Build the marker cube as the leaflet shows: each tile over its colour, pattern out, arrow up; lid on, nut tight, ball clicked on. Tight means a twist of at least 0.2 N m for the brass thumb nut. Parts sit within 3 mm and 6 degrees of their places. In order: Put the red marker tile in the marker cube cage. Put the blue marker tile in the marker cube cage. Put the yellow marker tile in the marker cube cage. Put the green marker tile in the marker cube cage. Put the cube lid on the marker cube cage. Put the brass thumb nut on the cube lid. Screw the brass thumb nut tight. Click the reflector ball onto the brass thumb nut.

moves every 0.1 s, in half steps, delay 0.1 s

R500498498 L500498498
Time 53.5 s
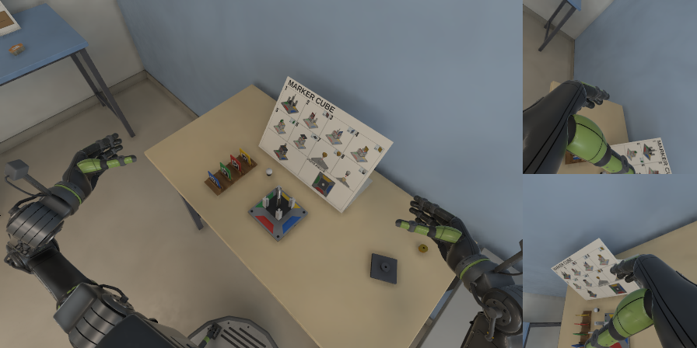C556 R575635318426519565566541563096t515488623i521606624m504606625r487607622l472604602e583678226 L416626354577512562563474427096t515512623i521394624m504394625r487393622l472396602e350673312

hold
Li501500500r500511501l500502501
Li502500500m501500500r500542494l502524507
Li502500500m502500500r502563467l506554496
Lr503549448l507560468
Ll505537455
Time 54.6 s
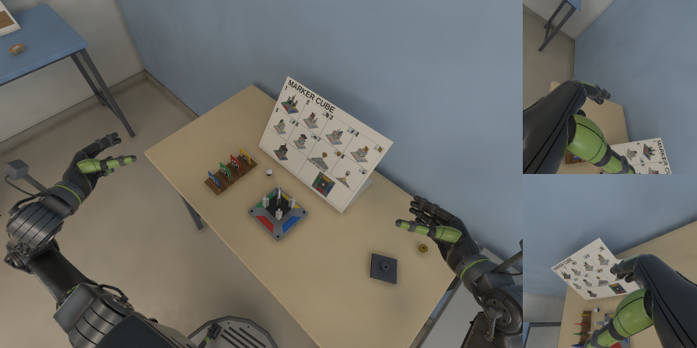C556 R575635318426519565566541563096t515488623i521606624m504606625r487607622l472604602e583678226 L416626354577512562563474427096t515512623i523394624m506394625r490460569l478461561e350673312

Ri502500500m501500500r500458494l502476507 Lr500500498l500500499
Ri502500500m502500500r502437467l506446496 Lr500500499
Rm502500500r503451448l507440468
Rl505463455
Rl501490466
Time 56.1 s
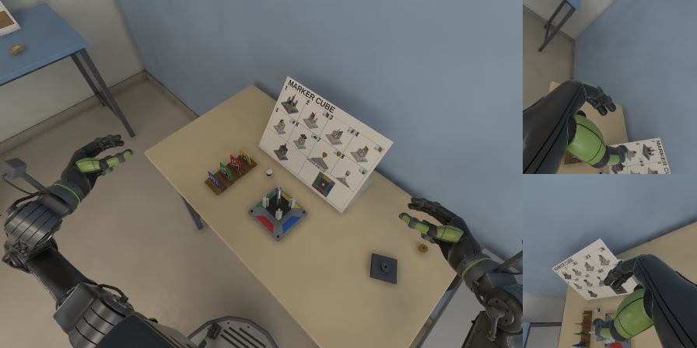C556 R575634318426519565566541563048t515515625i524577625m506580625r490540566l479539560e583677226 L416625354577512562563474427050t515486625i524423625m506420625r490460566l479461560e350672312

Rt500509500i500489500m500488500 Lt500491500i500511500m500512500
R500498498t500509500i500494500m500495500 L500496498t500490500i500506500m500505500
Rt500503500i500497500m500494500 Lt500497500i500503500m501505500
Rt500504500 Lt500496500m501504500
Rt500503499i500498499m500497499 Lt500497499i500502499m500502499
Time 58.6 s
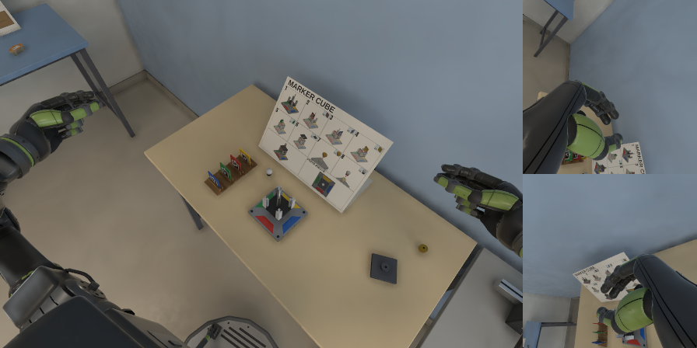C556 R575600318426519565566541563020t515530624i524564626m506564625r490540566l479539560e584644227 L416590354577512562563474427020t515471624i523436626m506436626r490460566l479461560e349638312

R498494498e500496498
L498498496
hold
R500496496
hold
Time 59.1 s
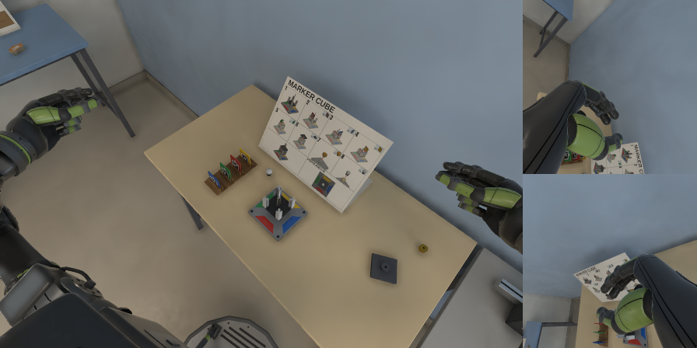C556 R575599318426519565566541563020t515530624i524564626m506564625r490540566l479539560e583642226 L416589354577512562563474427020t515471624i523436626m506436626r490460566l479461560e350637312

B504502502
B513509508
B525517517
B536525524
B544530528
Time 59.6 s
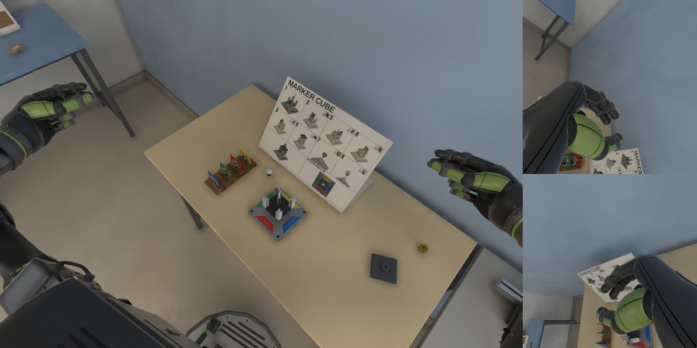C556 R572598328424519562564540566020t515530624i524564626m506564625r490540566l479539560e583642236 L412588358575512565566474429020t515471624i523436626m506436626r490460566l479461560e347636316

B548533531
B547533531
B543531529
B535525523
B526518517
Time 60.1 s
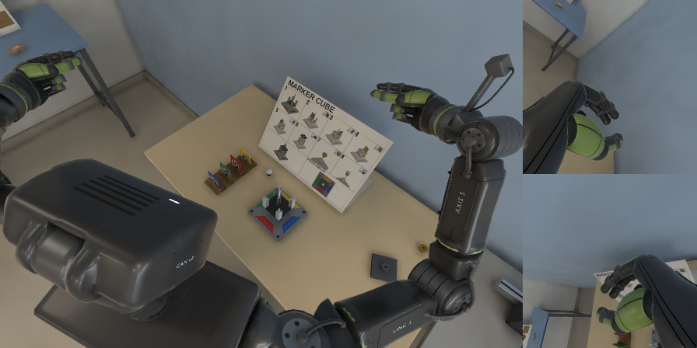C556 R559600371418520554557541571020t515530624i524564626m506564625r490540566l479539560e580642279 L397590385568513572572473436020t515471624i523436626m506436626r490460566l479461560e336637333

B513509509
hold
hold
hold
hold
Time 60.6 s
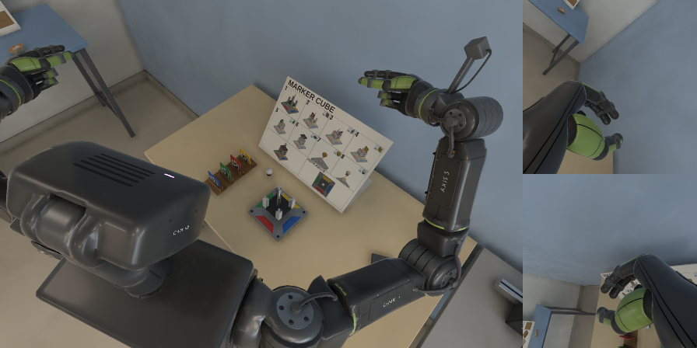C556 R554599379416519552555540573020t515530624i524564626m506564625r490540566l479539560e578642291 L391589388566512574574474438020t515471624i523436626m506436626r490460566l479461560e333636337

hold
hold
hold
hold
hold
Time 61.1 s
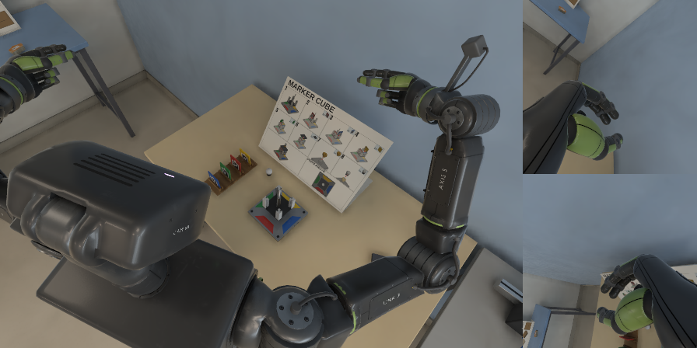C556 R553599381416519551554541573020t515530624i524564626m506564625r490540566l479539560e577642292 L391589390566512574574473439020t515471624i523436626m506436626r490460566l479461560e333636337

hold
R500498500
R494494500500498504500
R486486500502498512500e500500500
R478476499505496518500e504494494
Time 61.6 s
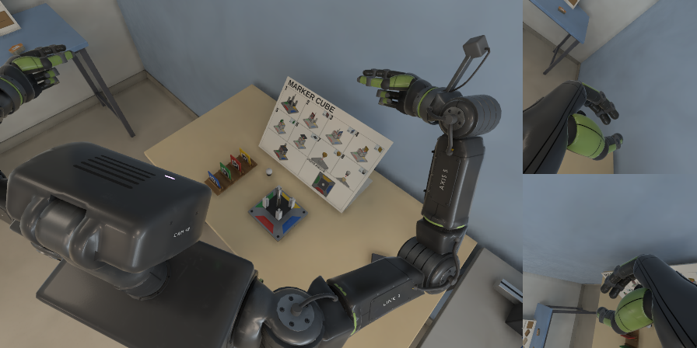C556 R553598381416517551553542574020t515530624i524564626m506564625r490540566l479539560e577642292 L391589390566512574574474438020t515471624i523436626m506436626r490460566l479461560e333636337

R472466499505494526500e504490496
R468458497505492534500e502492500
R464452497505490544500e504492496
R460444497504490552500e504490496
R462436493500488560500e504488496 L500498498
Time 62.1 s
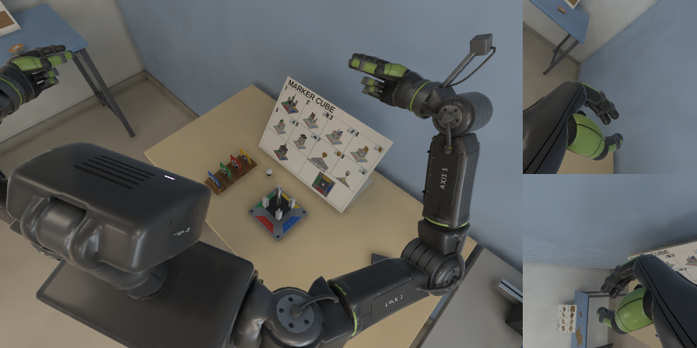C556 R544587381411488545533552579020t515530624i524564626m506564625r490540566l479539560e578640291 L391589390566512574574474438020t515471624i523436626m506436626r490460566l479461560e333636337

R466430491496484568500e504486496
R476428491492482576500e506486492
R486426490487480584500e506486492
R496426490481478593500e504490494
R506428492477476599500e504488494
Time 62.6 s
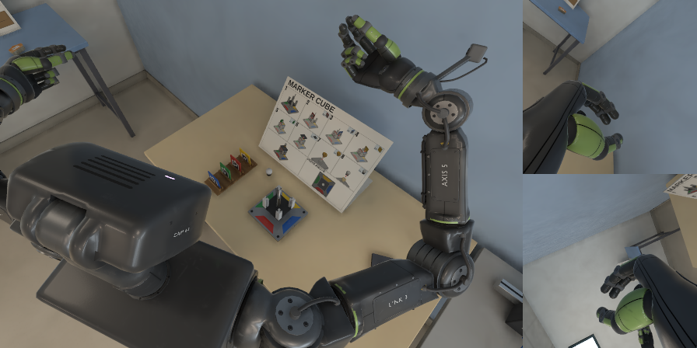C556 R538566379433434535478562575020t515530624i524564626m506564625r490540566l479539560e580636289 L391589390566512574574474438020t515471624i523436626m506436626r490460566l479461560e333637337

R518436497471472603500e504488494
R528448503467466607500e502490498
R534462509463464609500e502490498
R541482519457464611500e502494496
R543504529453464613500e502496496
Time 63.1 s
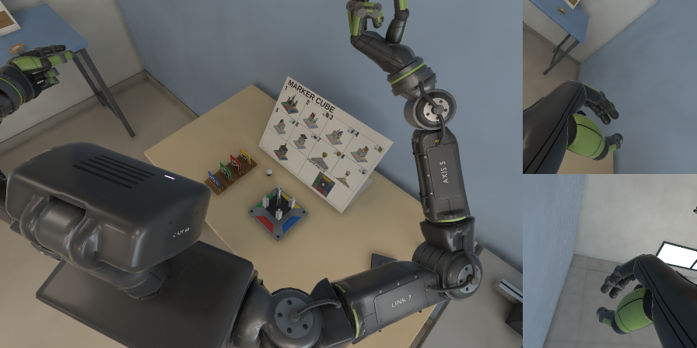C556 R547551381503414551413523543020t515530624i524564626m506564625r490540566l479539560e580633288 L391589390566512574574474438020t515471624i523436626m506436626r490460566l479461560e333637337

R543526537451464614500e502494496
R539550543449466614500
R531570543447472612500
R521586537445476608500e502492496
R511600532445482604500e502490496
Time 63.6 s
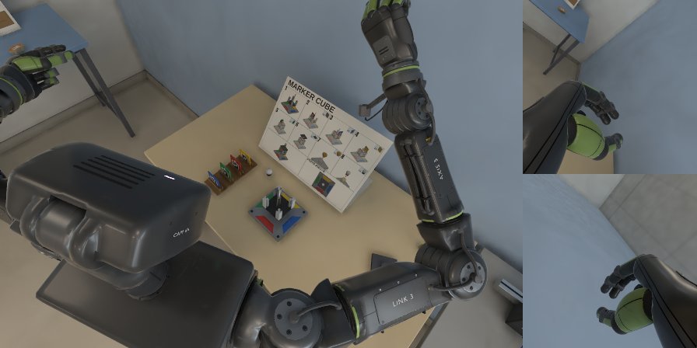C556 R559566394543479588423441524020t515530624i524564626m506564625r490540566l479539560e581631287 L391589390566512574574474438020t515471624i523436626m506436626r490460566l479461560e333637337

R501608522445488598500e502490496
R492612512447492592500e502490496
R486612502447498586500e502488496
R482608493448502578500e500492500
R477600483450506570500e502494496
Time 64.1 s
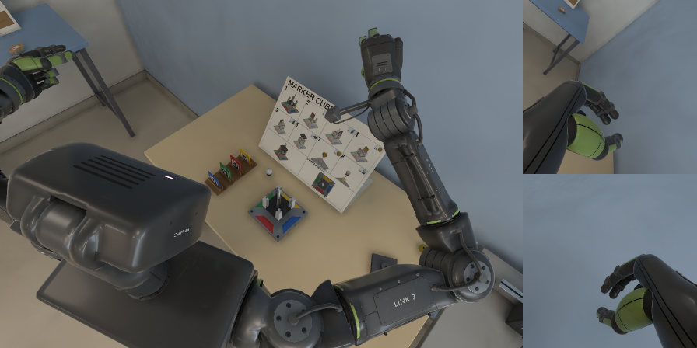C556 R556599399520554582486419557020t515530624i524564626m506564625r490540566l479539560e581629285 L391589390566512574574474438020t515471624i523436626m506436626r490460566l479461560e333637337

R475594477452508560500e500492500
R477580475458510549500e500492500
R479574473461510543500e500494500
R481562473467510535500e500496500
R485546476473508527500
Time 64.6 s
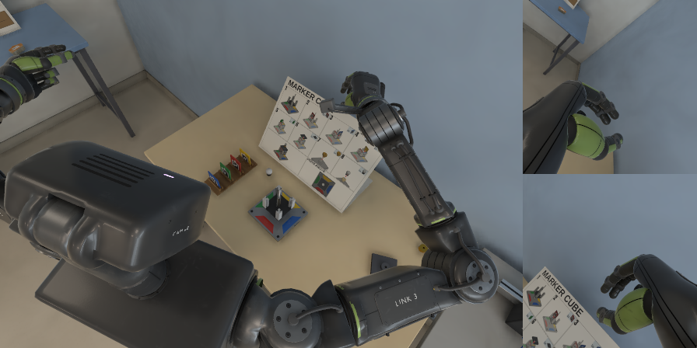C556 R549624392489584553526451583020t515529624i524564626m506564625r490540566l479539560e582628285 L391590390566512574574474438020t515471624i523436626m506436626r490460566l479461560e333637337

R489530480481506519500
R494520486488504510500
R498508492494502504500
hold
hold
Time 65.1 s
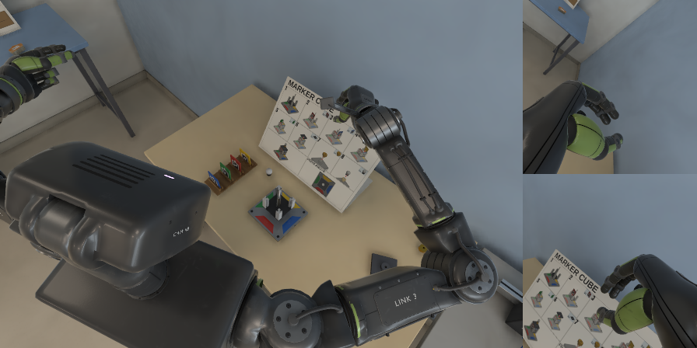C556 R547631389480588543535466587020t515530624i524564626m506564625r490540566l479539560e582628285 L391589390566512574574474438020t515471624i523436626m506436626r490460566l479461560e333637337

hold
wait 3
Le506504512
R502500496
R504514492498504502500 L506506500498506502500
R504534484496508504500 L514516502494514506500
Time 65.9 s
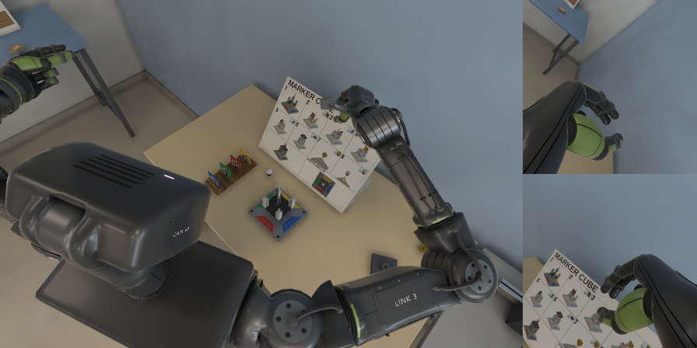C556 R547631389481588543535466587020t515530624i524564626m506564625r490540566l479539560e582628285 L391589390566512574574474438020t515471624i523436626m506436626r490460566l479461560e334637339

R507560474492512504500 L520526503488522508500
R509578468490516506500 L524530505486528510500
R511590464490518508500e507522462 L532540509488532512500
R511592462490518508500e505518464 L538550511490534514500
R513590462490520508500 L544558513492534516500
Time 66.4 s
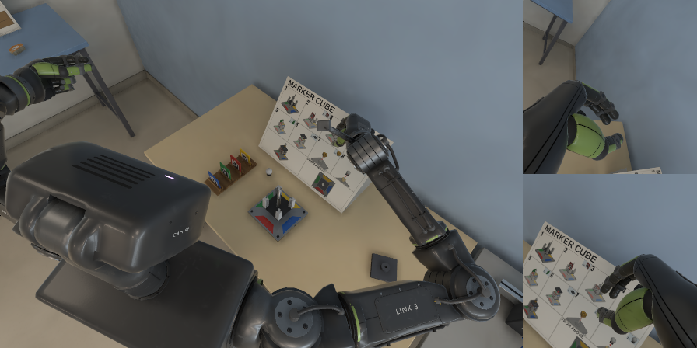C556 R549651382481590539549475584020t515530624i524564626m506564625r490540566l479539560e583633278 L399599391580526554560473425020t515471624i523436626m506436626r490460566l479461560e335643339

R511592462490520508500 L546562513496534516500
R511592462490518510500 L548564513500534516500
R513594460490520510500 L550568512501534518500
R511588462492520508500 L552566512503534520500e512530498
R511582466494518508500 L552566512505532520500e508524498
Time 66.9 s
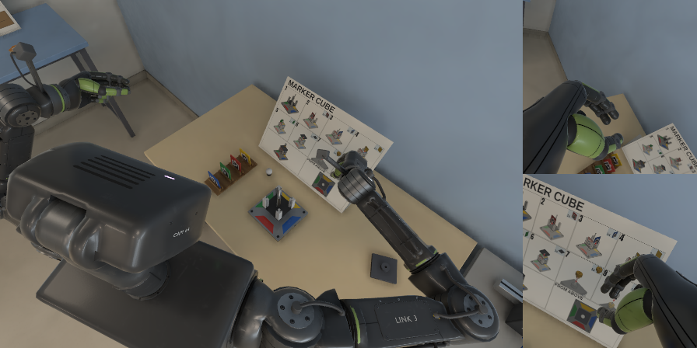C556 R552677372479592534565487575020t515529624i524564626m506564625r490540566l479539560e583640269 L412618394587542526537479409020t515471624i523436626m506436626r490460566l479461560e338653338

R507564472494514508500 L552566514507532520500
R505544480496508506500 L550568514507532520500
R504520488498504502500 L550566512507532520500
L550566512507532520500
R498498498 L552564512507532520500
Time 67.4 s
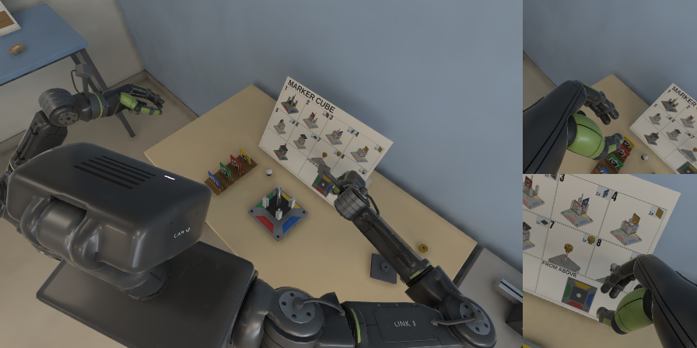C556 R554689367478592533572493569020t515529624i524564626m506564625r490540566l479539560e583644265 L427637397582557501510488401020t515471624i523436626m506436626r490460566l479461560e339655338

L550562512507532520500
L550562512509532520500
L550562512509530518500
L552564512511532518500
L552566512513532518500
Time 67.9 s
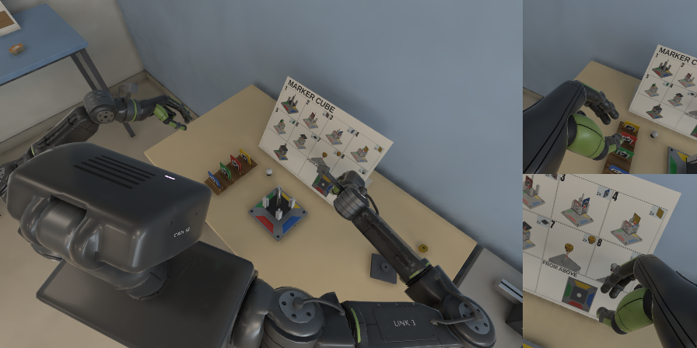C556 R554690367478592533572493569020t515530624i524564626m506564625r490540566l479539560e583644265 L440655400569571482481494402020t515471624i523436626m506436626r490460566l479461560e341650346

L554566510513532518500
L554566508513532518500
L554564508514532516500
R500498498 L552566508516532515500
L552566508516532513500
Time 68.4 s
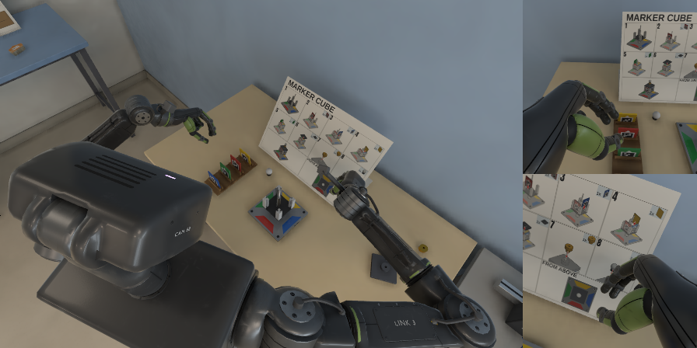C556 R554690367478592533572493569020t515530624i524564626m506564625r490540566l479539560e583644265 L454674403550583473452500412020t515471624i523436626m506436626r490460566l479461560e356662356

L554566508516532513500
L552568506518530511500
L548570507518528509500
L532562503512518506500
L514548502506508504500
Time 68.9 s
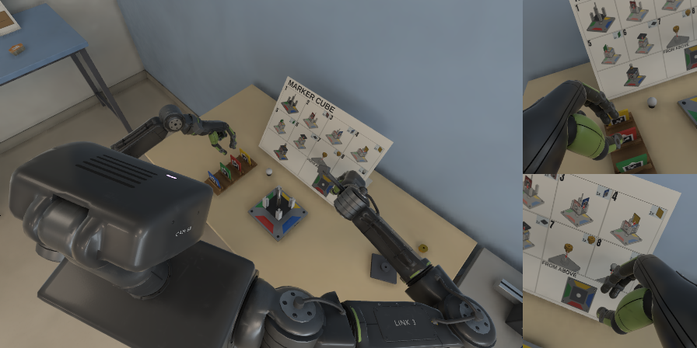C556 R554690367478592533572493569020t515530624i524564626m506564625r490540566l479539560e583644265 L468693406533591475429506430020t515471624i523436626m506436626r490460566l479461560e371669361

L500526498
L498508498502500500500
hold
hold
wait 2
L498496498
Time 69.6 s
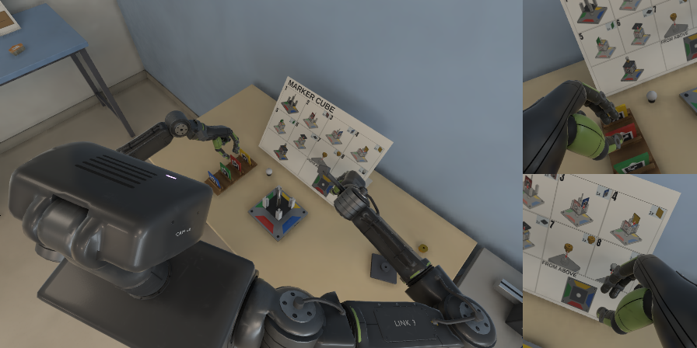C556 R554690367478592533572493569020t515529624i524564626m506564625r490540566l479539560e583644265 L469698406531592476428507431020t515471624i523436626m506436626r490460566l479461560e373672361

hold
R496498498
hold
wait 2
L502510502
L506522504500502500500
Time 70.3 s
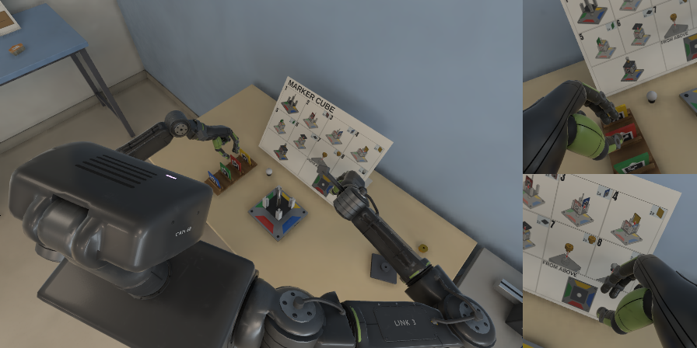C556 R554690367478592533572493569020t515530624i524564626m506564625r490540566l479539560e583644265 L469698406531592476428507431020t515471624i523436626m506436626r490460566l479461560e373672361

L508532504
L506534504
L502530502
L500524498
hold
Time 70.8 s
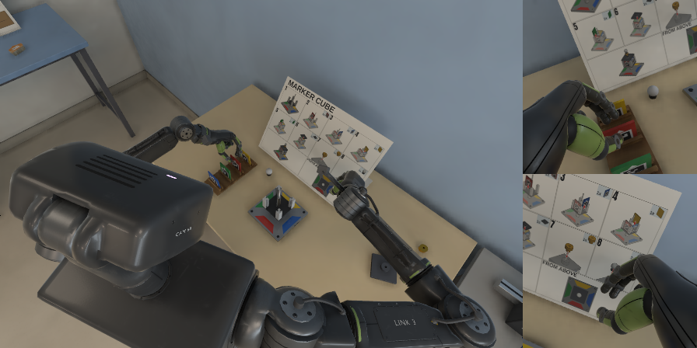C556 R554690367478592533572493569020t515530624i524564626m506564625r490540566l479539560e583644265 L471706407531592475427507432020t515471624i523436626m506436626r490460566l479461560e376674360

L498502498
hold
hold
Lt500494500i500506500m500506500
hold
Lt500495500i500506500m500506500
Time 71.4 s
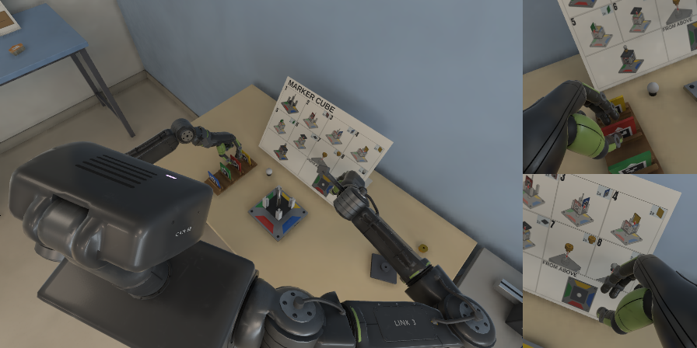C556 R554690367478592533572493569020t515530624i524564626m506564625r490540566l479539560e583644265 L471708407531592476427507432014t515468625i524439626m506439626r490460566l479461560e376675359

Lt500495500i500506500m500506500
Lt500495500i500506500m500506500
Lt500495500i500507500m500506500
Lt500499499i500503499m500502499
Lt501492497i499504498m500503498r500500499l500500499
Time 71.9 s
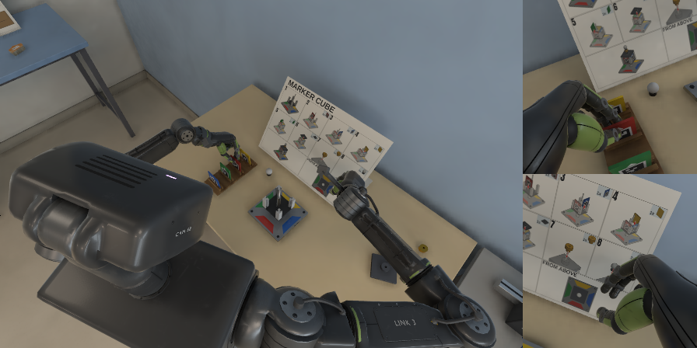C556 R554690367478592533572493569020t515530624i524564626m506564625r490540566l479539560e583644265 L471707407531592476427507432001t515463625i524447626m506447626r490460566l479461560e376675359

Lt502485494i498506497m500505496r500500497l501500497
Lt502481493i498507497m499507496
L500488498i498508497r500500497l501499497
L500468498t502483494r500500497
L504446494m500508496r500500497l500500498
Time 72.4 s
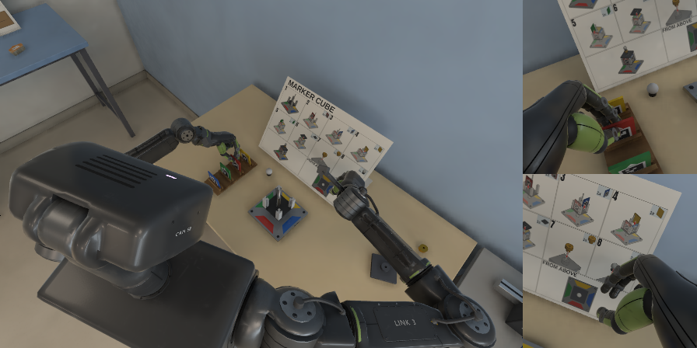C556 R554690367478592533572493569020t515530624i524564626m506564625r490540566l479539560e583644265 L471706407531592476427507432000t515461624i524447626m506447625r490460562l479460556e376675360

L509430482t502484494i498509496r500500497l500500498
L521428463
L534430447r500499497l500499498
L544436435
L544438431
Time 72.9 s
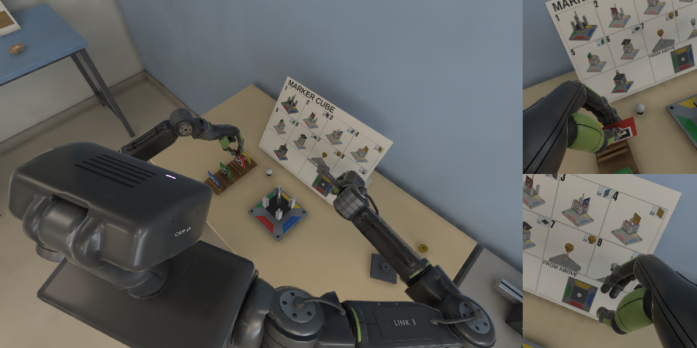C556 R554690367478592533572493569020t515530624i524564626m506564625r490540566l479539560e583644265 L476689398531592476427507432000t515461624i524447625m507447625r491459558l479459553e377671363

L546442427i498508497r499499499l500499498
L548450424
R498496500 L552460418
L551472416r500499499
L551482414
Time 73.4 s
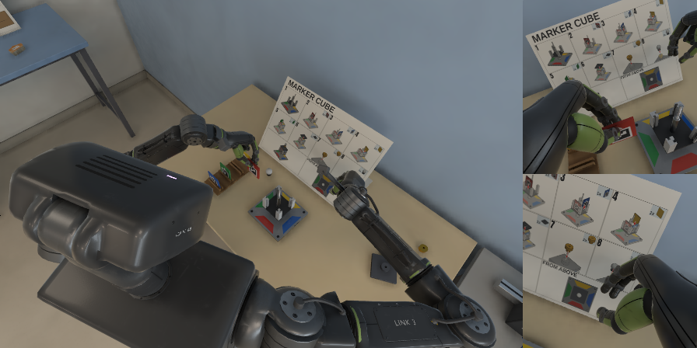C556 R554689367478592533572493569020t515530624i524564626m506564625r490540566l479539560e583644265 L489676378531592476427507432000t515461624i524447625m507447625r490458557l478458551e388671367

L553492412
R498498498 L550500418500502500500
L542508429
L528516449
L513524472
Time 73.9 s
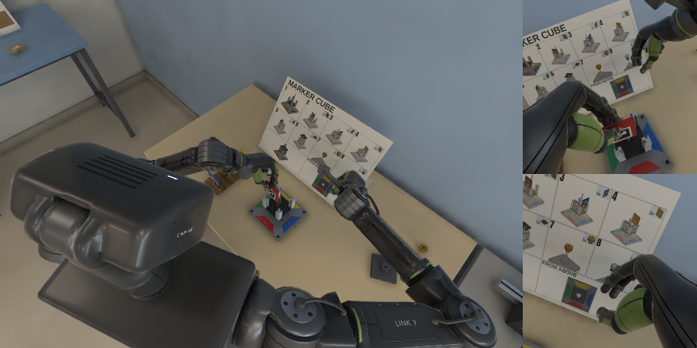C556 R554690367478592533572493569020t515530624i524564626m506564625r490540566l479539560e583644265 L502676357531592476427507432000t515461624i524447625m507447625r490458556l478458551e405675366

L502522490
L498512496
hold
hold
hold
L490504498502496496500
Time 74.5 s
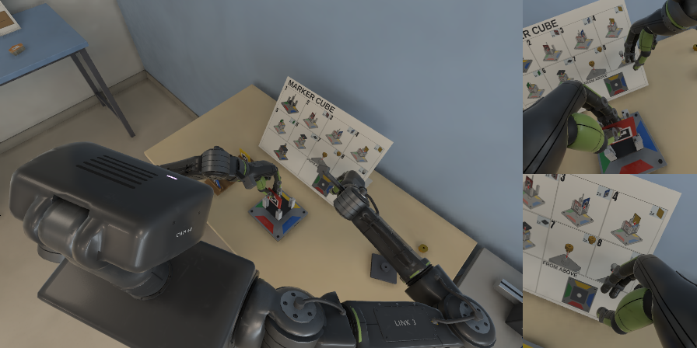C556 R554690367478592533572493569020t515529624i524564626m506564625r490540566l479539560e583644265 L503680355532592476427507432000t515461624i524447625m507447625r490458556l478458551e406678363

L482510497504494492500
L486512494
L494508496
L498508500
L498510500
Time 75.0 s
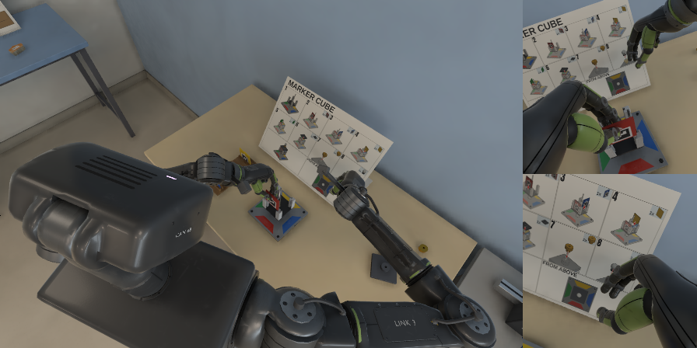C556 R554689367478592533572493569020t515530624i524564626m506564625r490540566l479539560e583644265 L502682354535591478429511430000t515461624i524447625m507447625r490458556l478458551e402681361

hold
hold
hold
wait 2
L496500498
hold
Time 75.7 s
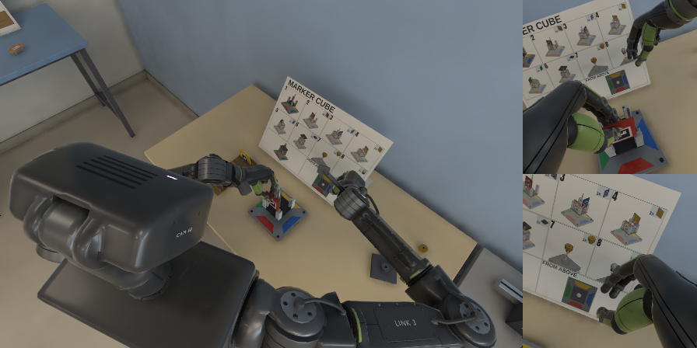C556 R554690367478592533572493569020t515530624i524564626m506564625r490540566l479539560e583644265 L502684355535591478429510430000t515461624i524447625m507447625r490458556l478458551e401681360

hold
hold
L498514500
L498532500
L498542500
